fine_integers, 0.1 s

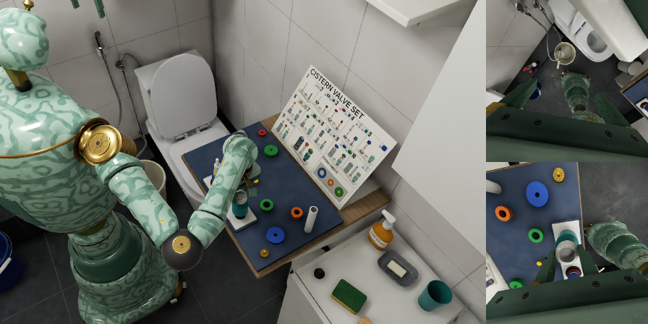R 222 -513 145, 0 -1 -100, -91 42 0, 39. L 477 246 392, 0 0 -100, 0 -100 0, 110. Base. Camera -319 -826 1115, 53 30 -79, 50 -87 1
22222,-51269,14480,16848,-26445,101,3899,47748,24619,39175,31396,13,46,11000,0,0,0

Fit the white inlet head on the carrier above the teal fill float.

22290,-51153,14146,10091,-29673,-62,3313,47780,24598,39183,31399,13,45,11000,-1,-1,0
